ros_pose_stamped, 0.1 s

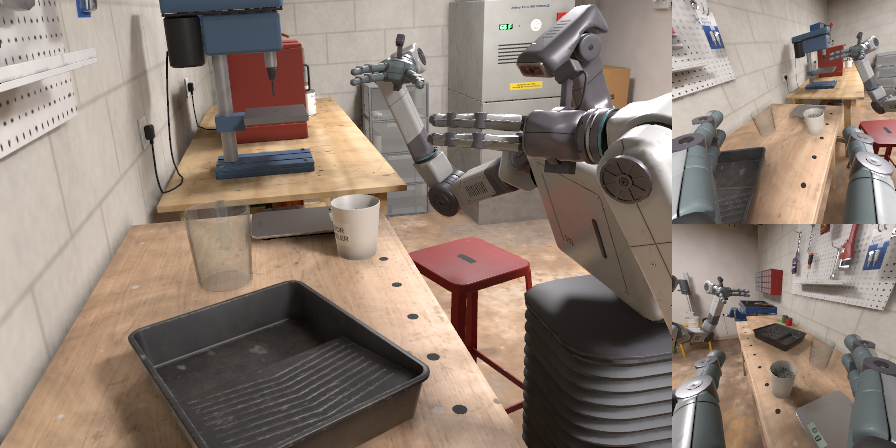R 464 -339 319, 44 90 -7, 90 -43 13, 126, tips 0 -75 146, 12 74 147, -12 74 147. L 467 259 314, 52 -84 -12, -84 -48 -25, 126, tips 0 75 145, 12 -74 147, -12 -74 147. Camera 732 981 477, -10 -93 -34, -99 12 -6
right_pose: {position: {x: 0.4643, y: -0.3392, z: 0.3194}, orientation: {x: -0.594, y: -0.428, z: -0.600, w: 0.323}}
right_gripper: {position: 0.1261}
right_thumb: {thumb_x: 0.0000, thumb_y: -0.0749, thumb_z: 0.1456}
right_index: {index_x: 0.0115, index_y: 0.0736, index_z: 0.1467}
right_middle: {middle_x: -0.0115, middle_y: 0.0736, middle_z: 0.1467}
left_pose: {position: {x: 0.4668, y: 0.2587, z: 0.3136}, orientation: {x: 0.600, y: -0.445, z: 0.618, w: 0.246}}
left_gripper: {position: 0.1261}
left_thumb: {thumb_x: 0.0000, thumb_y: 0.0751, thumb_z: 0.1454}
left_index: {index_x: 0.0115, index_y: -0.0741, index_z: 0.1465}
left_middle: {middle_x: -0.0115, middle_y: -0.0741, middle_z: 0.1465}

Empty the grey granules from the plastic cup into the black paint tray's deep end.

right_pose: {position: {x: 0.4641, y: -0.3392, z: 0.3195}, orientation: {x: -0.593, y: -0.428, z: -0.600, w: 0.323}}
left_pose: {position: {x: 0.4918, y: 0.2128, z: 0.3059}, orientation: {x: 0.620, y: -0.440, z: 0.604, w: 0.238}}
